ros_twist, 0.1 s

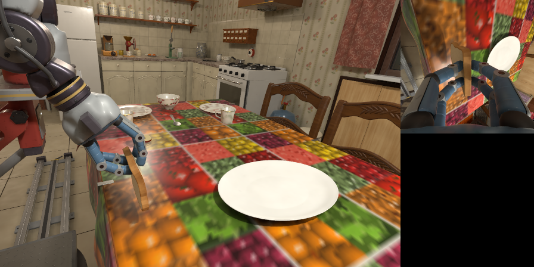R 381 -353 145, 55 0 -84, 84 1 55, 7, tips 18 -12 147, 18 11 146, -18 11 146, -18 -12 146. Base. Camera 313 -760 369, 44 82 -37, 89 -45 6

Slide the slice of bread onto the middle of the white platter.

twist: {linear: {x: 0.000, y: 0.000, z: 0.000}, angular: {x: 0.00, y: 0.00, z: 0.00}}
gripper: {position: 0.006}
thumb: {thumb_x: 0.000, thumb_y: 0.000, thumb_z: 0.000}
index: {index_x: 0.000, index_y: 0.000, index_z: 0.000}
middle: {middle_x: 0.000, middle_y: 0.000, middle_z: 0.000}
ring: {ring_x: 0.000, ring_y: 0.000, ring_z: 0.000}
cmd_vel: {linear: {x: 0.012, y: -0.218}, angular: {z: 0.01}}
